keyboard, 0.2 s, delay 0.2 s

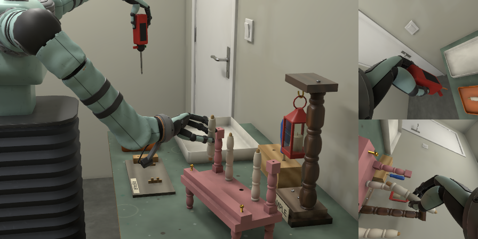R 76 370 1072, 93 36 0, 15 -38 91, 13, tips 13 23 105, 19 49 106, 3 48 105. L -137 185 1742, 0 100 1, -78 0 -63, 36, tips 11 -11 104, 17 -59 105, 4 -61 104. Base. Camera 1415, 0 30 96, 100 0 0

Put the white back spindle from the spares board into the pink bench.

R> d13 f13 s6 k6 q5 l1 x12 L> x15
